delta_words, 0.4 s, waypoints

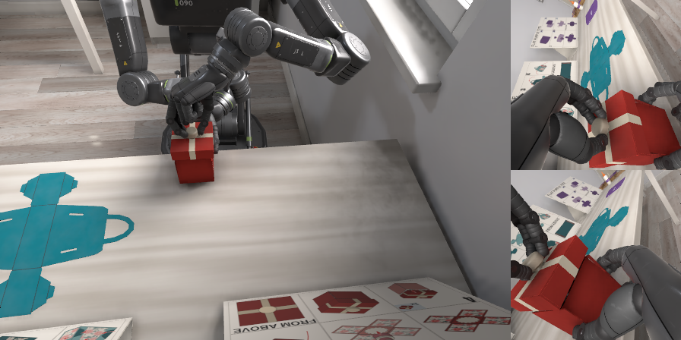R -109 597 453, 7 18 -98, -100 0 -7, 77, tips 15 2 125, 24 93 125, 6 93 125, -10 43 56, -22 42 51. L -106 503 434, -3 92 -40, 95 16 28, 18, tips 12 -30 124, 24 -62 125, 6 -63 125, -10 -43 56, -22 -42 51. Base. Camera 638, 5 83 55, 100 -6 0

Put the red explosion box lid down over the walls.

R right 0 tipnear 1 close 14t501511501i500495500m501496500r500500500l500500500 L down 5 near 2 tipaway 3 cw 1 tipleft 1 close 16t500490498i499505498m500506498r500500499l501501500 B500500500
